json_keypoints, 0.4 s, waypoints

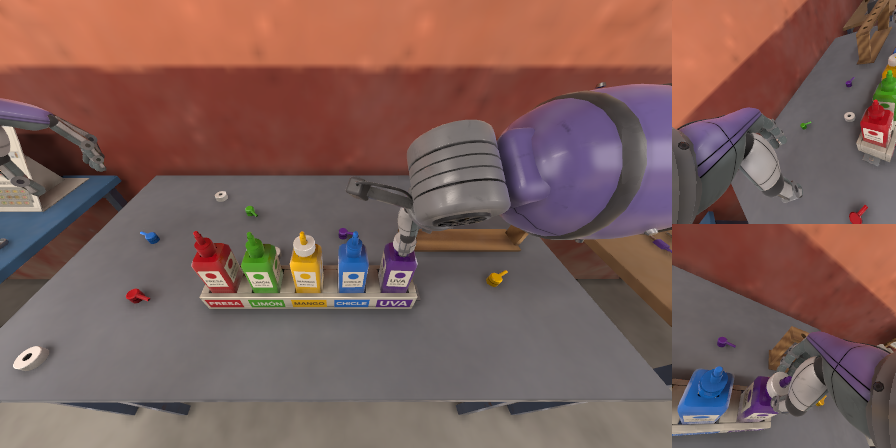R 437 -123 187, 0 1 -100, 92 -40 0, 32, tips 14 22 124, 24 70 125, 6 69 125, -10 43 56. L 491 437 287, 0 0 -100, -87 50 0, 65, tips 15 -7 125, 21 -86 126, 4 -87 126, -12 -86 121. Base. Head 0 45. Camera 177 0 487, 71 0 -71, 0 -100 0
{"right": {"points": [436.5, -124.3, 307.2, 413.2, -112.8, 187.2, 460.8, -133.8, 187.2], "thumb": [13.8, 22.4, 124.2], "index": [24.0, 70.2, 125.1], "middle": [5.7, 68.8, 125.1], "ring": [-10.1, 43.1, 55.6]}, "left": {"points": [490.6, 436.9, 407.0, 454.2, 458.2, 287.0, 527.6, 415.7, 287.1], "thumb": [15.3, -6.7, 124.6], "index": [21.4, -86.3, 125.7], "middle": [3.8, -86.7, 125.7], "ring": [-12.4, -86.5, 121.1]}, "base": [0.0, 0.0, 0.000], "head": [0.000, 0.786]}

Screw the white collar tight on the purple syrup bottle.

{"right": {"points": [437.8, -123.7, 306.3, 407.7, -124.3, 186.5, 466.8, -122.7, 186.2], "thumb": [14.7, 18.6, 124.2], "index": [24.0, 73.6, 125.1], "middle": [5.7, 72.4, 125.1], "ring": [-10.1, 43.0, 55.7]}, "left": {"points": [490.6, 436.6, 406.9, 454.1, 457.9, 286.9, 527.6, 415.3, 287.0], "index": [21.4, -87.0, 125.7], "middle": [3.8, -87.2, 125.7], "ring": [-12.4, -86.7, 121.2]}, "base": [0.2, 0.0, 0.000]}
